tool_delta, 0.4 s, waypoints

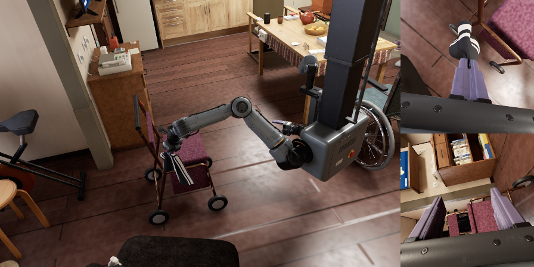R 414 1302 1768, -81 10 58, 8 99 -6, 70. L -271 1012 1216, -32 90 31, 72 1 70, 3. Base. Camera 1784, -6 59 80, 99 11 0

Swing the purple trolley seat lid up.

R500500500 L507513497497499504497 B500500500
